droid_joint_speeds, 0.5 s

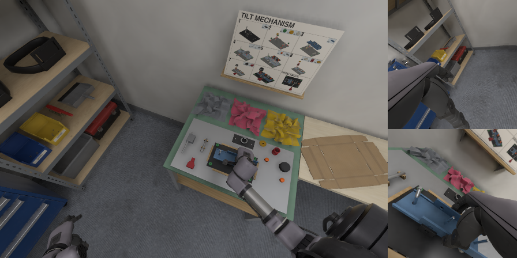R joints -21 8 101 -27 -64 71, 322 -398 823, 0 1 -100, 53 -85 -1, 52, tips 14 12 125, 23 79 125, 5 79 126, -12 43 56, -28 40 51. L joints -5 14 106 11 -63 4, 455 339 889, 0 0 -100, -100 0 0, 96, tips 15 12 123, 26 -105 124, 5 -106 125, -16 -106 122, -40 -102 103. Torso joints 571. Base. Head -36 60. Camera 214 -39 1668, 41 -29 -87, -58 -81 0

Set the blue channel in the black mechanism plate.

[0.02, -0.01, -0.09, -0.03, 0.07, 0.04, 0.61, 0.002, 0.000, -0.001, 0.000, 0.000, 0.000, 0.000, 0.000, 0.000, 0.000, 0.000, 0.000, 0.000, 0.000, 0.000, 0.00, 0.00, 0.00, 0.00, 0.00, 0.00, 0.00, 0.000, 0.000, 0.000, 0.000, 0.000, 0.000, 0.000, 0.000, 0.000, 0.000, 0.000, 0.000, 0.000, 0.000, 0.000, 0.000, 0.000, 0.000, 0.000, 0.00, 0.00]
